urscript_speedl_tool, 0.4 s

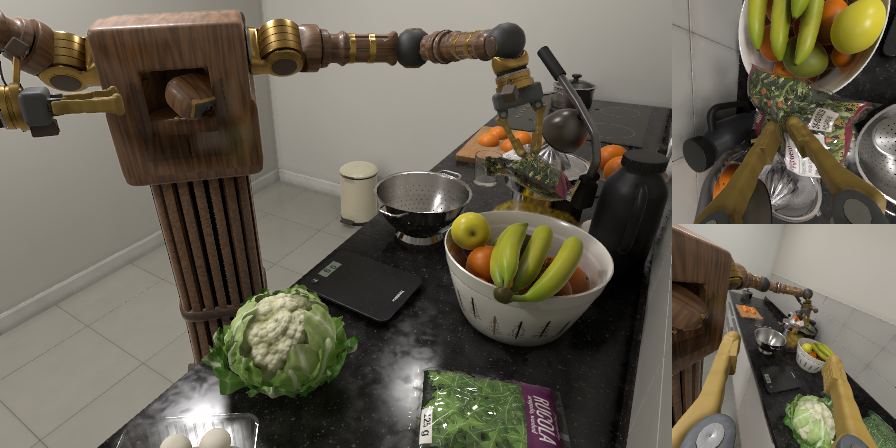R -366 180 733, 89 7 45, 46 -9 -88, 100. L 372 334 859, 25 91 -33, -94 31 14, 9. Camera 621, -2 50 87, 100 3 0

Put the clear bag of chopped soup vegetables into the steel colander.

speedl(in_tool([0.000, 0.000, 0.000, 0.00, 0.00, 0.00]), a=5) # right
rq_move(0) # right
speedl(in_tool([-0.020, 0.049, -0.014, 0.00, 0.00, 0.00]), a=5) # left
rq_move(233) # left
